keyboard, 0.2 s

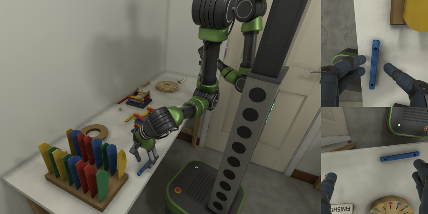R 342 478 1285, 0 100 1, -45 1 -89, 126, tips 0 -75 145, 12 74 147, -12 74 147. L -38 555 522, 0 100 0, -85 0 52, 30, tips 0 24 146, 12 -23 146, -12 -23 146. Base. Camera 1381, 3 50 87, 100 -5 0

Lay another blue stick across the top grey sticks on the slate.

L> d3 f10 w4 x1
